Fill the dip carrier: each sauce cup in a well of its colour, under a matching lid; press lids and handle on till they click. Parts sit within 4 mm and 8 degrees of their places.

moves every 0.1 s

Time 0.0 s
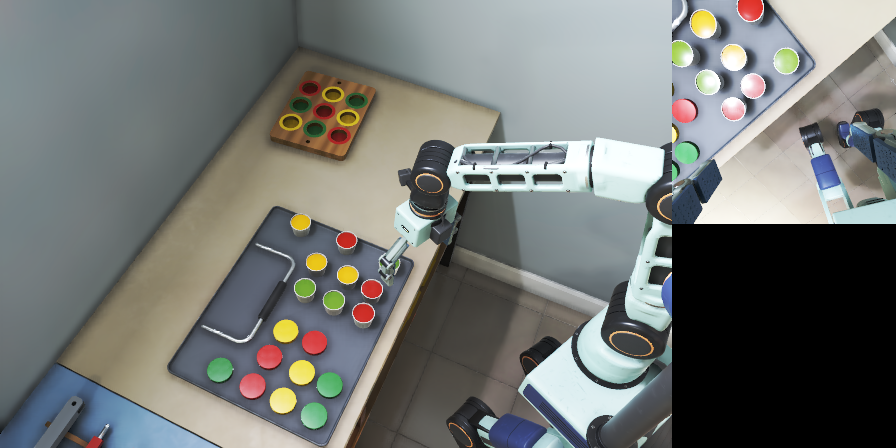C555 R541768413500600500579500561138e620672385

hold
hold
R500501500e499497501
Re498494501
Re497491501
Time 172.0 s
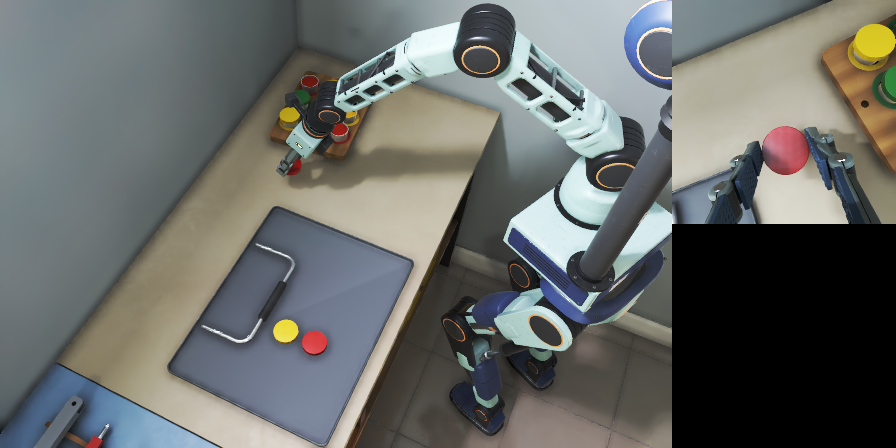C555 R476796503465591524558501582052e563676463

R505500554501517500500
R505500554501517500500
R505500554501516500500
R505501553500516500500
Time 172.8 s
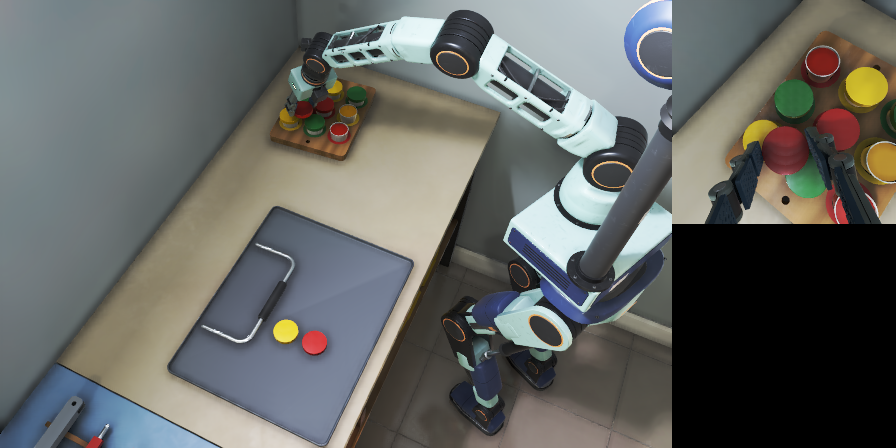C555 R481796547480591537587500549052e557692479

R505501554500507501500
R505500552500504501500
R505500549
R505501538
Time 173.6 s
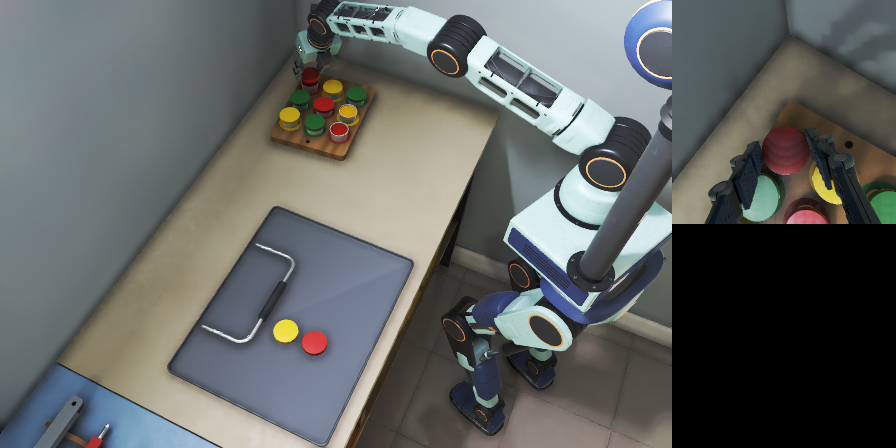C555 R485796580482591538591501541052e560709498

hold
R500507500
R500513501
R500515501
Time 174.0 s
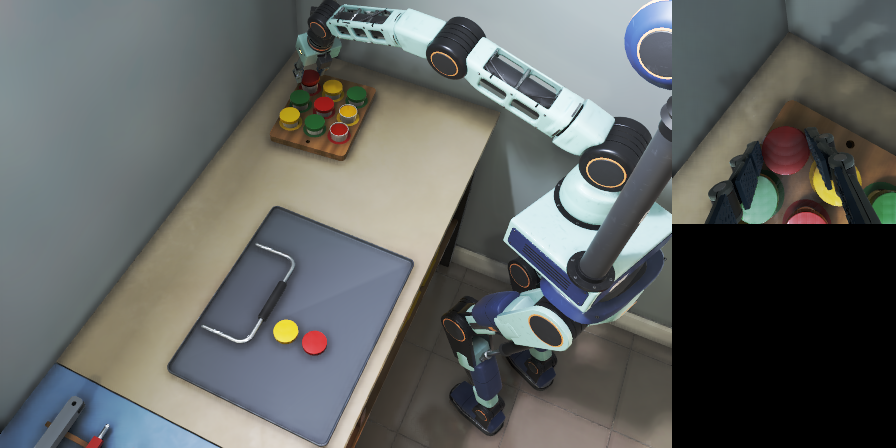C555 R485799580482591538591500541052e560710498

R500511500500500500510
R500506500
hold
hold
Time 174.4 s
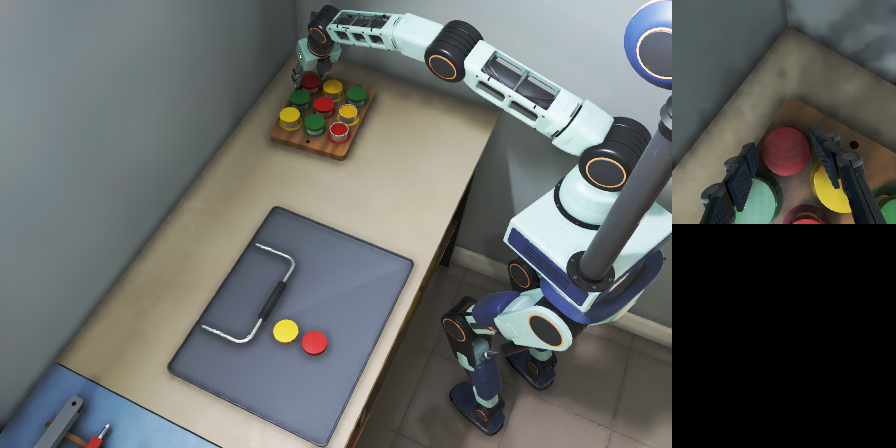C555 R485802580482591538591500541062e560712498

hold
hold
R500495500
R500490500
R499491502
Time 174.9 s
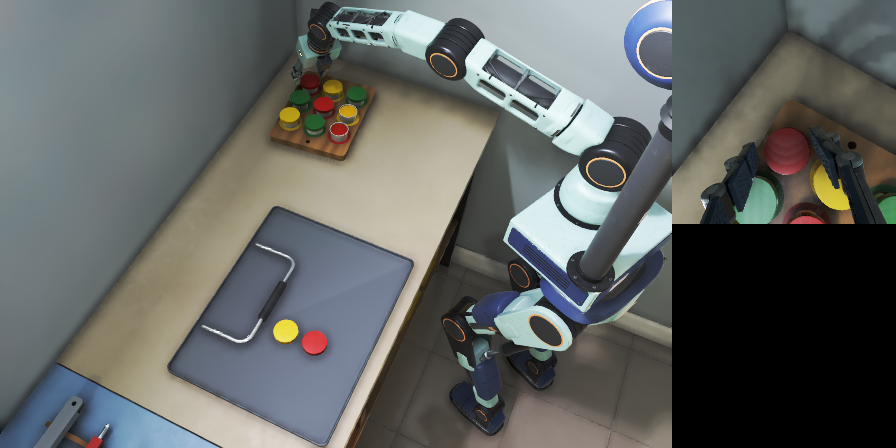C555 R485800580482591538591500541062e560711498

R498496503
R498500503
hold
hold
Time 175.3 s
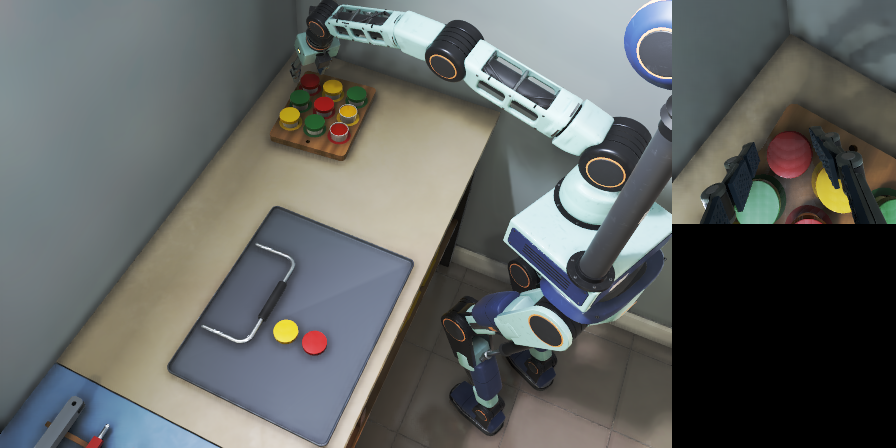C555 R484799581482591538591500541062e560713499

R501501500500501500460
R501500500500500500460
R500500500500500500460
R500500500500500500460
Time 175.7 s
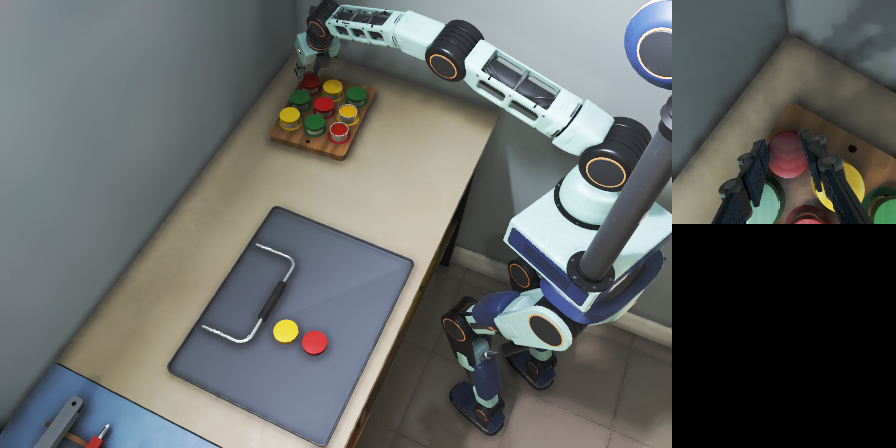C555 R484799581482591538591500541031e560712499

R500500500500500500462
R500500500
hold
hold
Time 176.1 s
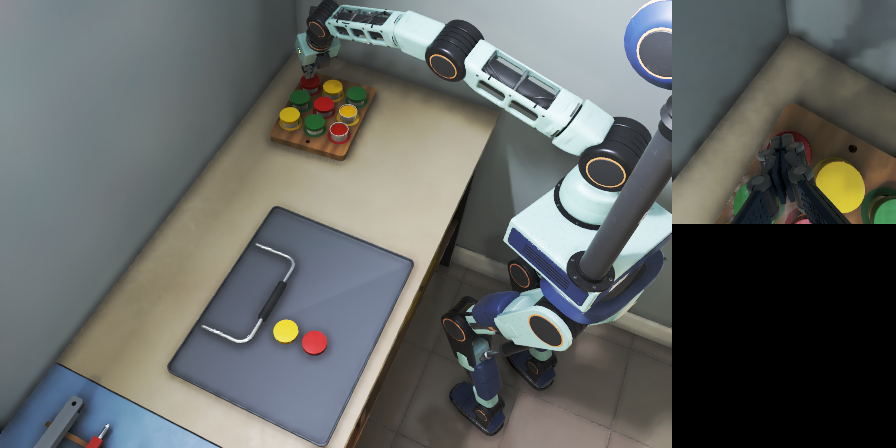C555 R484799581482591538591501541000e560712499

R500501500
R500506500
R499511501
R499514502
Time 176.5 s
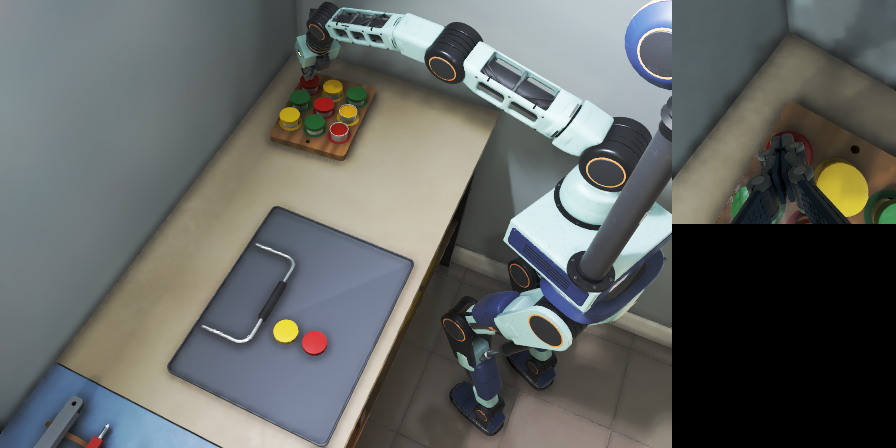C555 R484801582482590539591501541000e560714499

R500516502
R500517502
R500518501
hold
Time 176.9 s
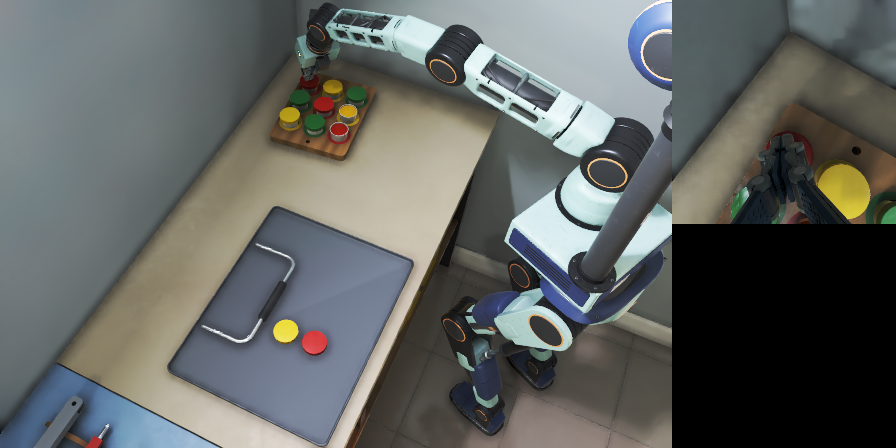C555 R484801582482590539591501541000e560716500

hold
R500507501
R500495498499500499540
R499485482499500499540
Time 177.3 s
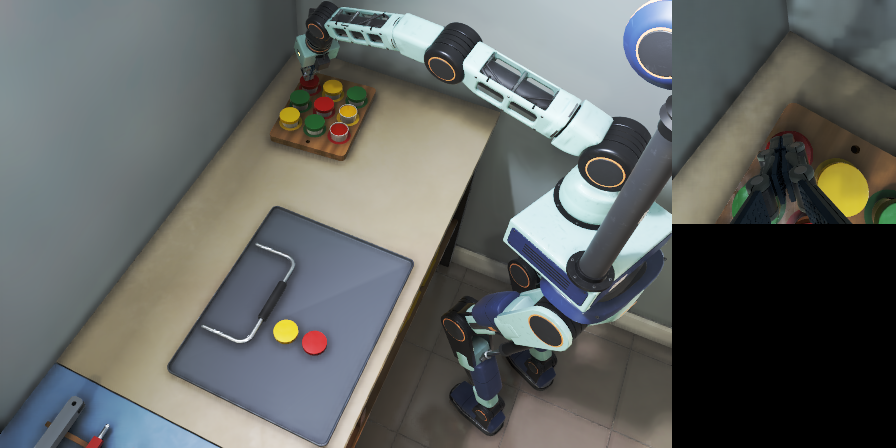C555 R484800581483591538591500541005e560714499

R498478464500500500540
R498484451500500499540
R498495447498500498537
R498500445497500498500
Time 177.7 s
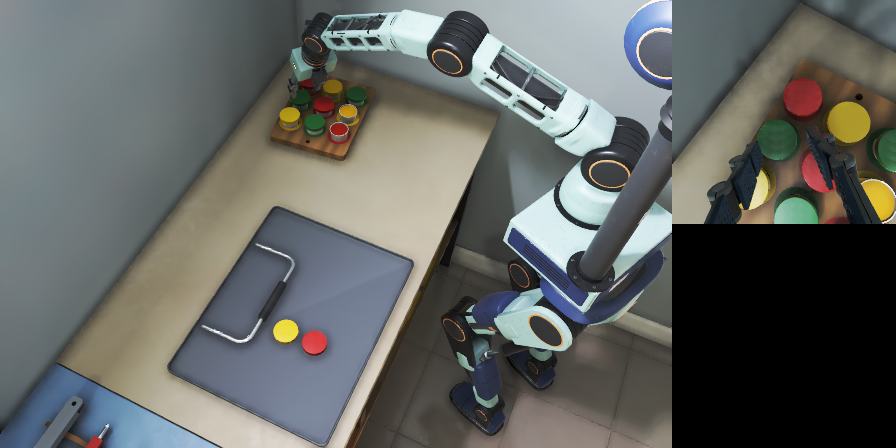C555 R482795559483592537591500541061e558698486

R498500445497500498500
R498500445496500498500
R498500445495500498500
R498500445495501497500
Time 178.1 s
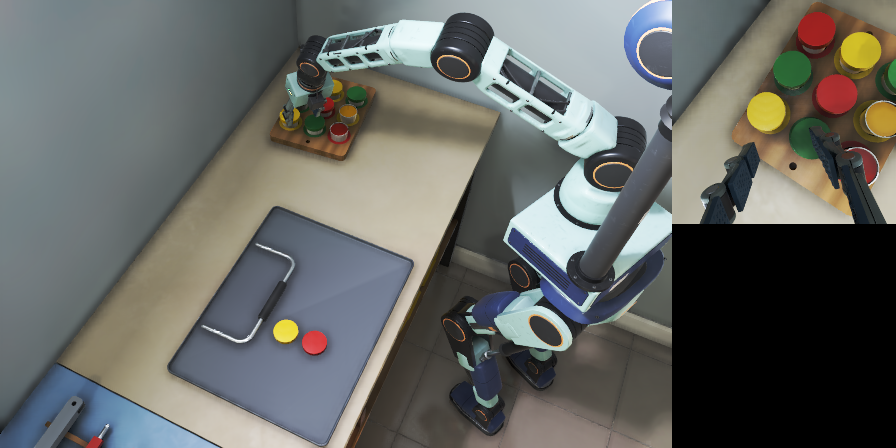C555 R481795538485594532591500541062e557689474

R498500444495501497500
R498501446495500498500
R498500446495500498500
R498500444495500497500
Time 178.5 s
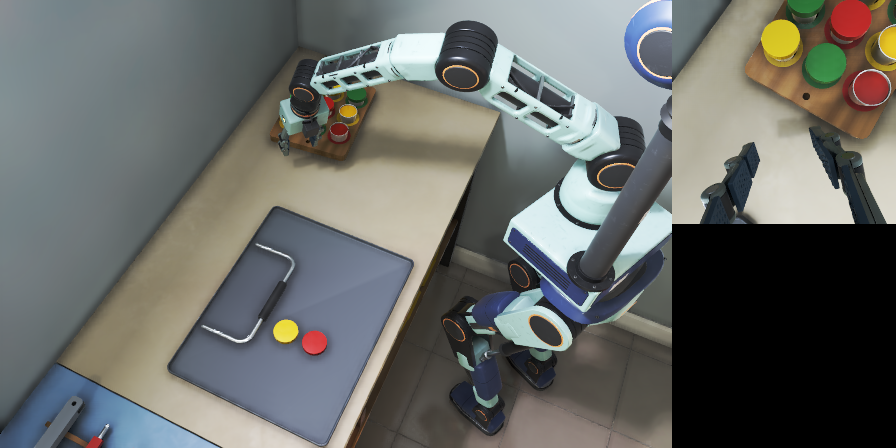C555 R480795510489596525591500540062e557685463

R498500445495500497500
R499501445495500498500
R499500445495500498500
R498500444495500498500
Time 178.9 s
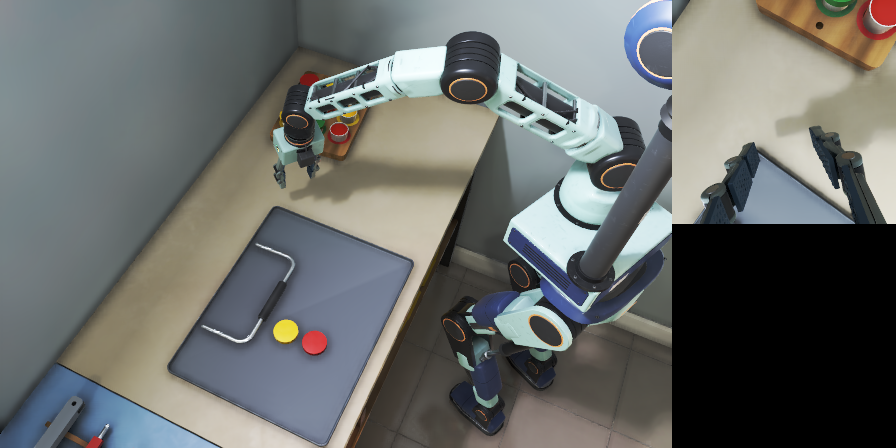C555 R479795486492598518591500540062e557682453

R498500445496500498500
R498500445496500498500
R498500444495500497500
R498501446495500498500
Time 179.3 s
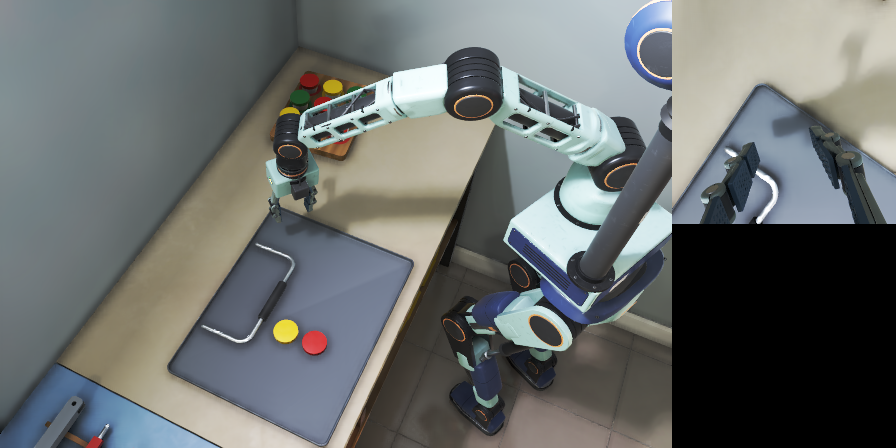C555 R478795461495599511592500540062e557683445

R498501445495500498500
R498500445495500498500
R498500445495500498500
R498502446496500498500
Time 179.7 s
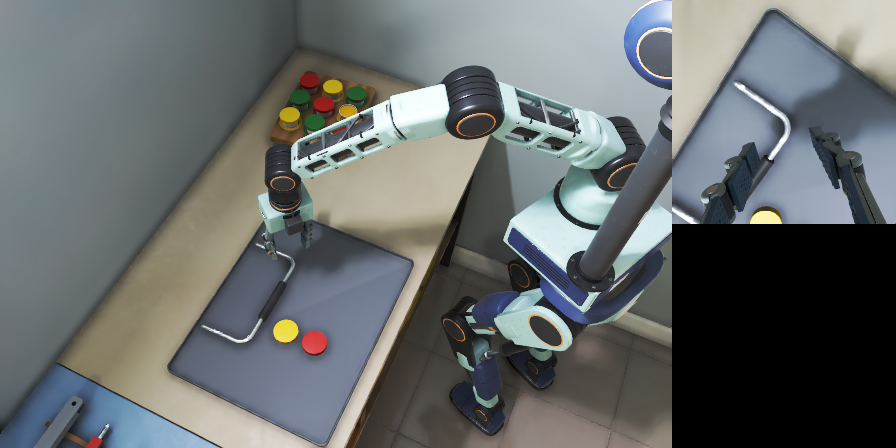C555 R477795440498600505592500540062e556686437

R498503445496500498500
R499507444
R498509447498500500500
R498512448498500500500
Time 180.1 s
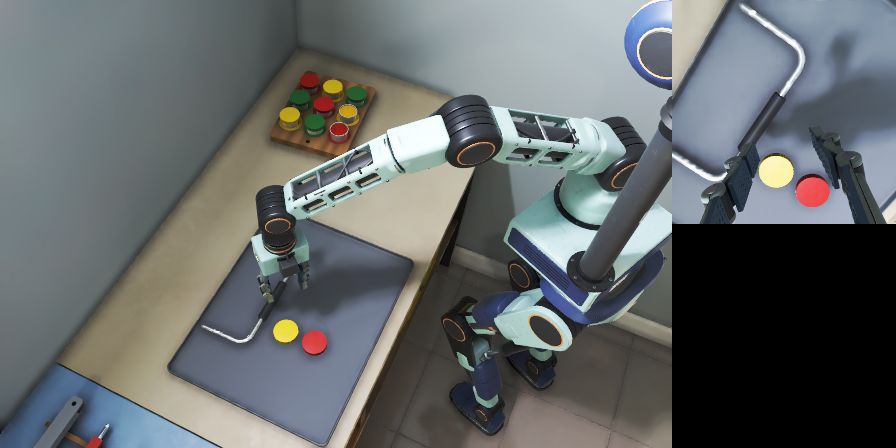C555 R475797416500600502592500540062e554692427

R498514453
R499512465499500500500
R499508476
R500503489
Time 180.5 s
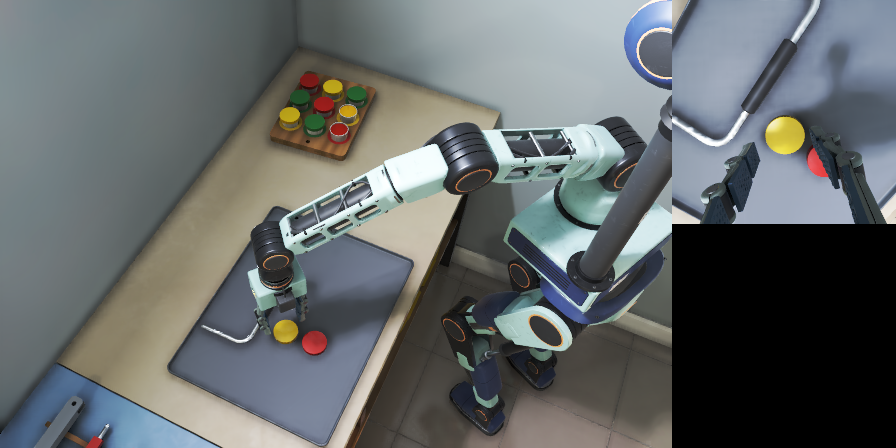C555 R475803399500600500592500540062e553700420

R500501497
hold
hold
R500506501
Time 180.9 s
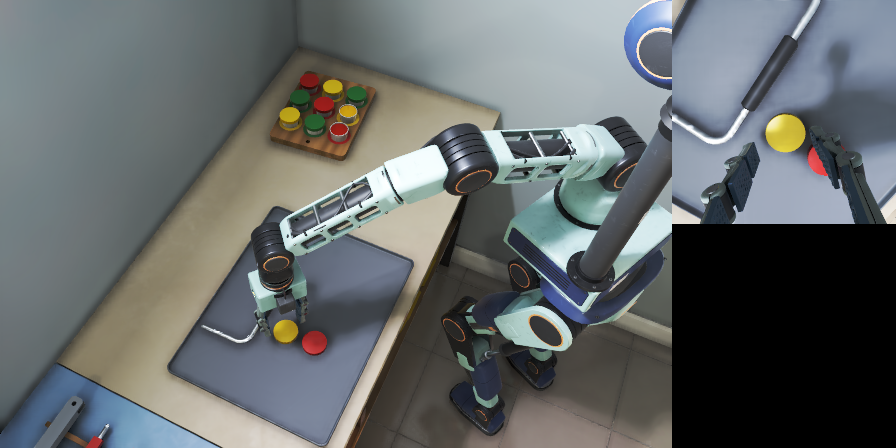C555 R474803399500600500592500540062e553701420

R500513501
R500518501
R500518501
R501515500
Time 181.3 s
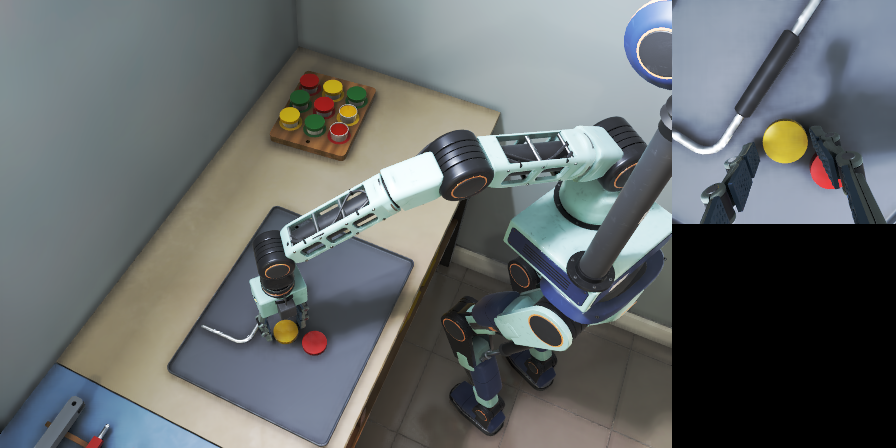C555 R475810399500600500592500540062e552704420

R500511500
R500506500
hold
R500500500
R500500500500499500487
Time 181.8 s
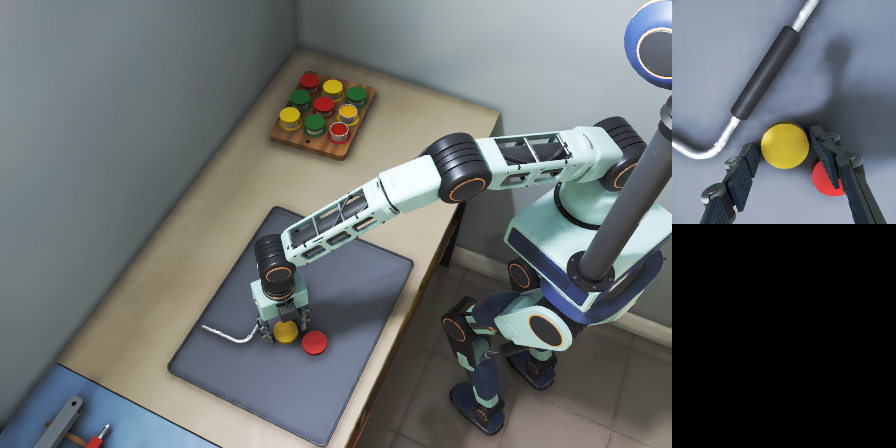C555 R475812399500600500592500540062e551706419

hold
hold
hold
hold
hold
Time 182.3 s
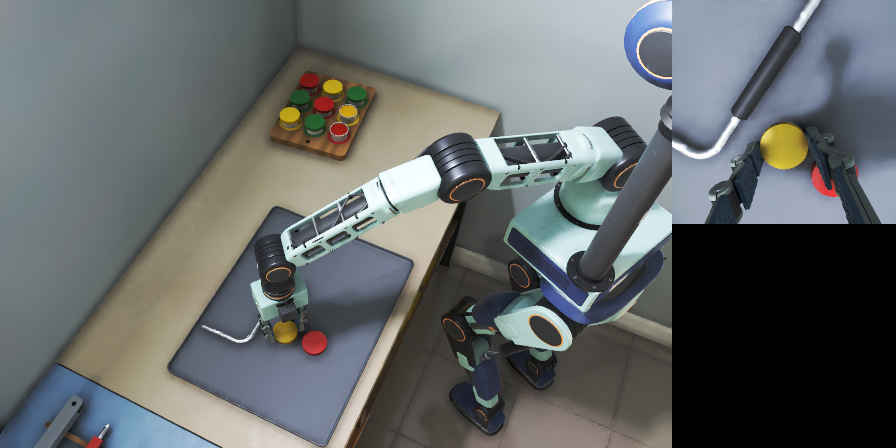C555 R475812399500600500591500541052e551706419

R500489500
R500478501
R501466508
R503461518
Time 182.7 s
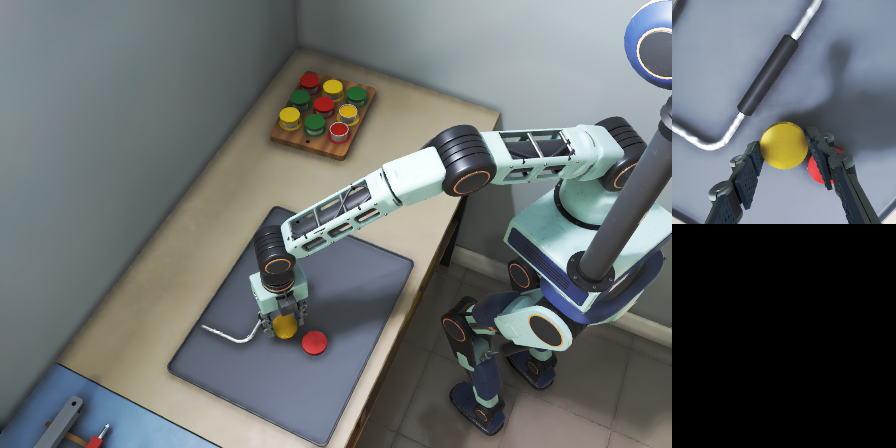C555 R475804400500600500591500541052e553700420

R507467532
R509481543
R510492550
R510497551
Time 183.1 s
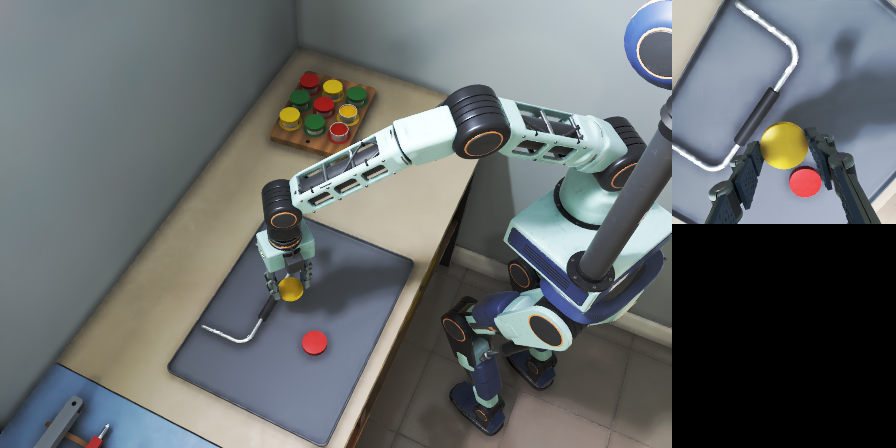C555 R479794418499600500591501541052e557686429

R511500551
R511500550
R511500552
R511500552
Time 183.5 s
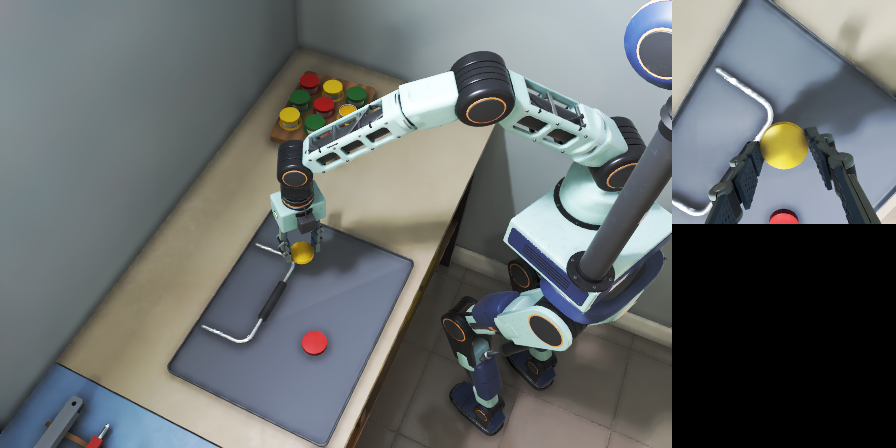C555 R484794441499600500591501541052e559679440

R511501551
R510501552
R510500552
R511501551
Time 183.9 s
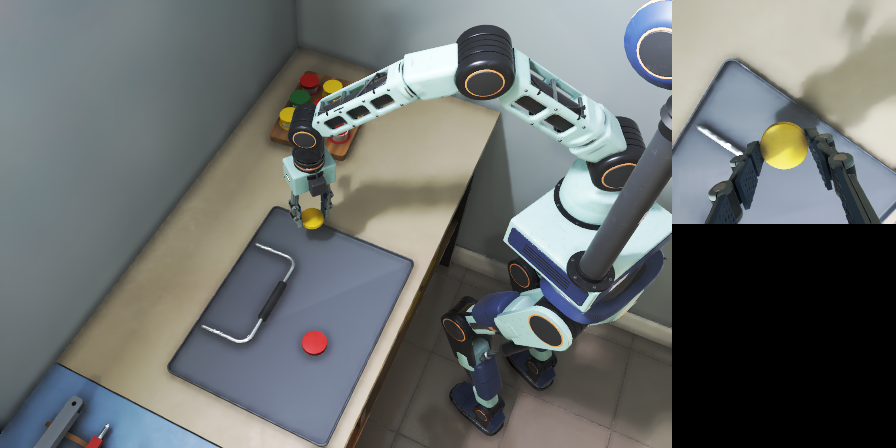C555 R489794463500600500591500541052e561676451

R511500551
R511500552
R511500552
R511501552
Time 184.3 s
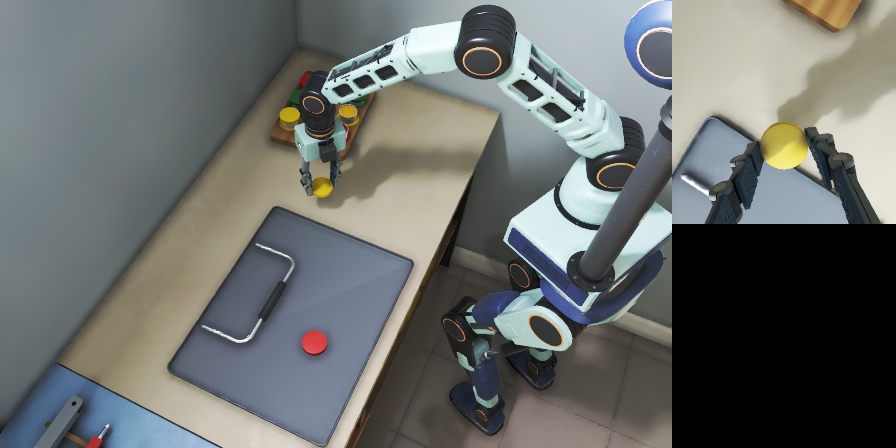C555 R494794486500600500591500541052e563676463

R511501552
R511501552
R511500552
R511500552
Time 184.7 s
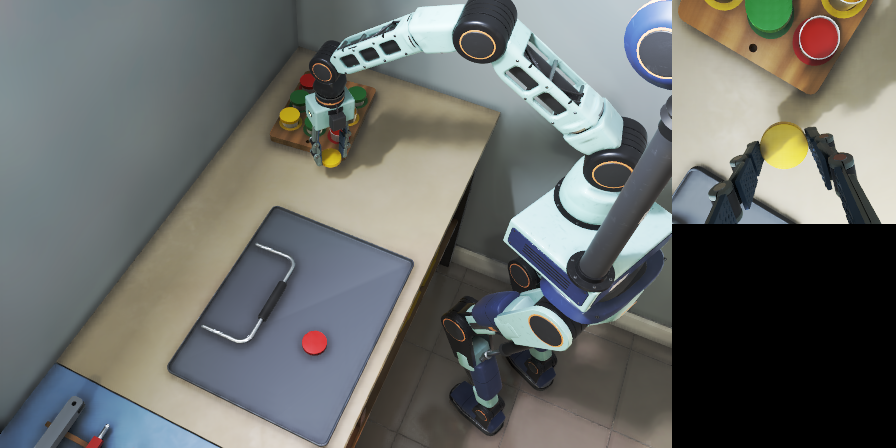C555 R499794508500600500591500541052e565678474

R511501552
R511501551
R511501551
R511500552
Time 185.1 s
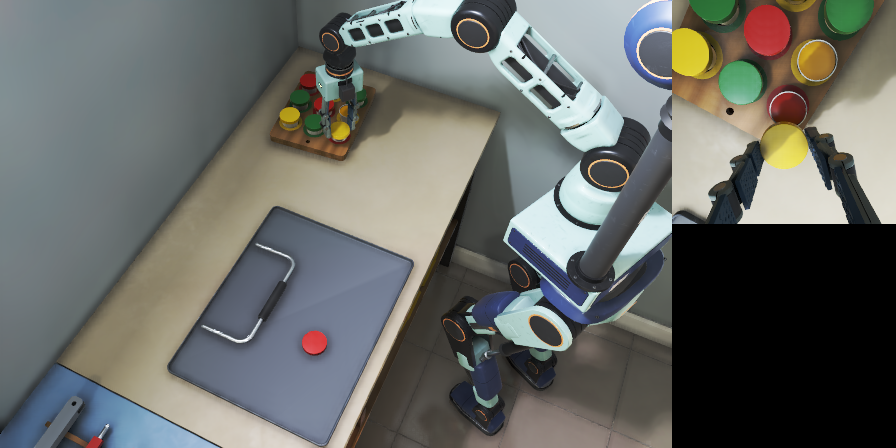C555 R505795531500600500591500541052e567683486

R511501549
R509501545
R507500535
R505500522
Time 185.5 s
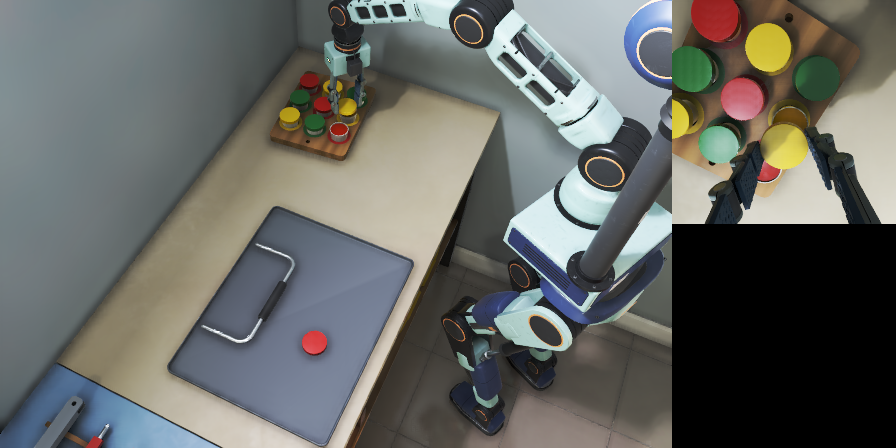C555 R509795550500600500591500541052e568690497

R502500510
hold
hold
hold
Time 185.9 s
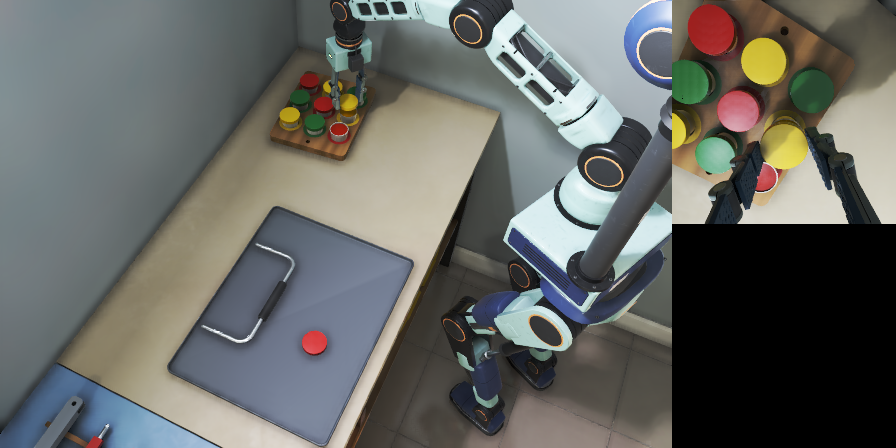C555 R510795553500600500591500541052e569691498

R501506499
R501513499
R501515500
R501514500
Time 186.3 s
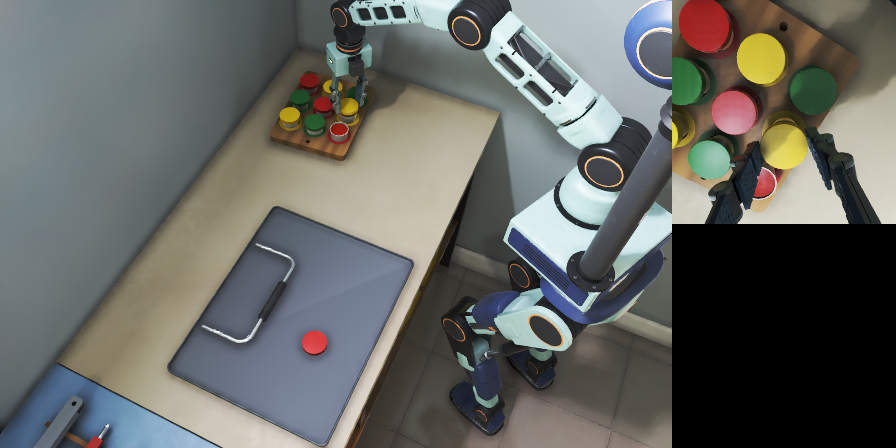C555 R510799553500600500591500541052e568692498

R501511500
R500509500500500500510
hold
hold
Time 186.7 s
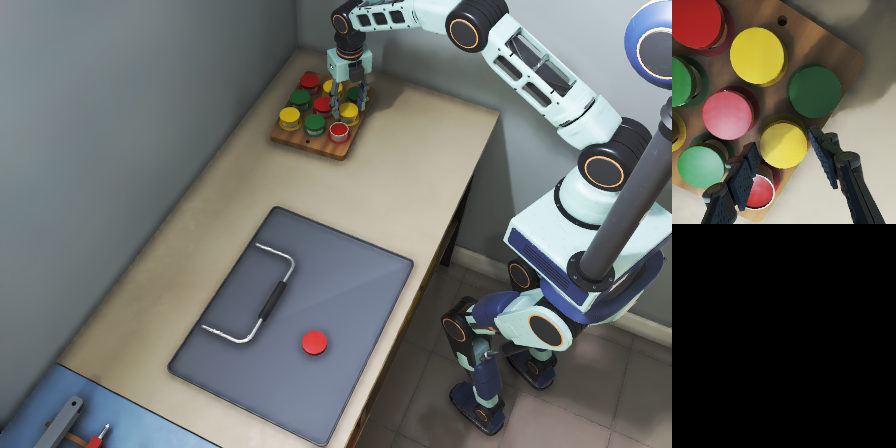C555 R510803553500600500591500541063e567694499

hold
R500500500
hold
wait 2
R499494500
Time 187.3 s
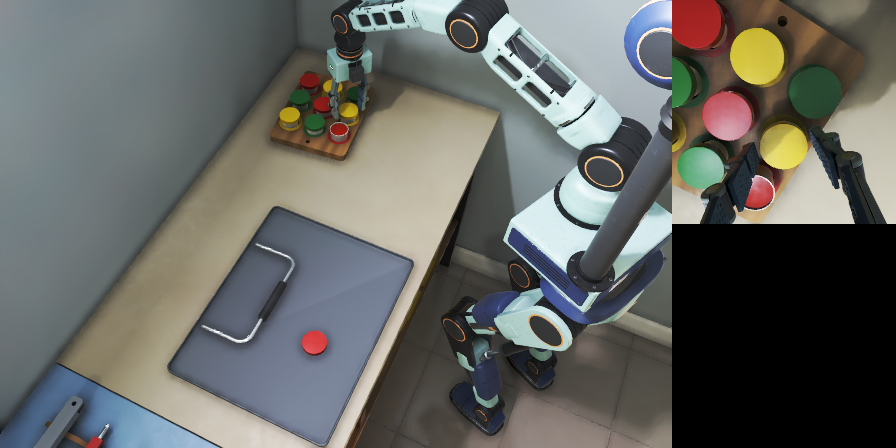C555 R510803553500600500591500541062e567694499

R499490500
R500491500
R500496500
hold
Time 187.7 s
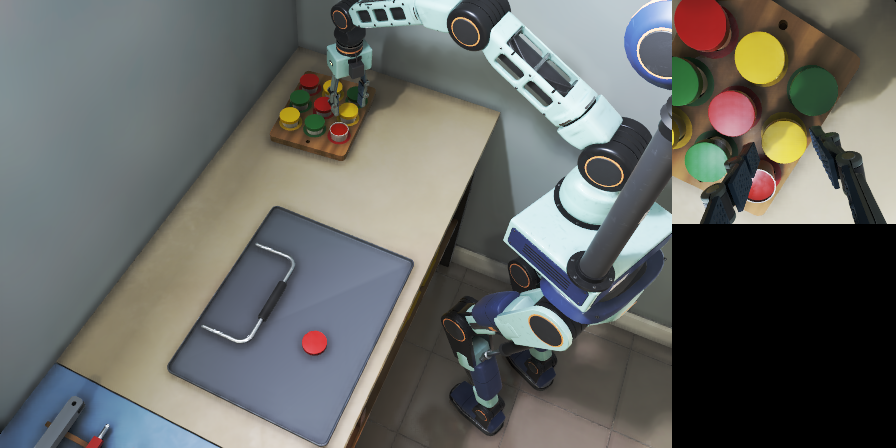C555 R510800553500600500591500541062e568693499

R500500500500500500460
R500500500500500500460
R500500500500500500460
R500500500500500500460
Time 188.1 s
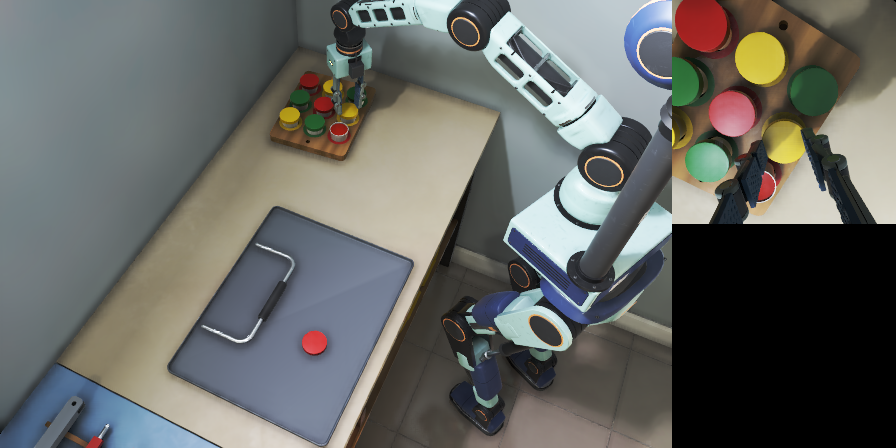C555 R510800553500600500591500541037e568693499

R500500500500500500463
hold
hold
hold
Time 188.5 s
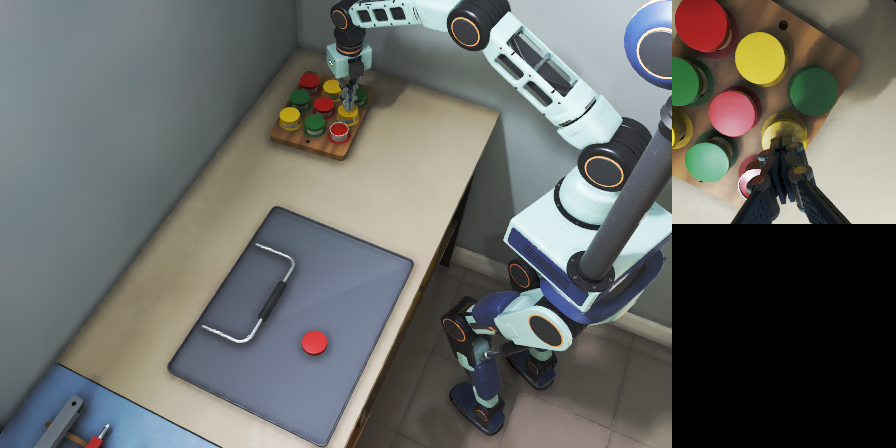C555 R510800553500600500591500541000e568693499

R500501500
R500506500
R500512500
R500514500
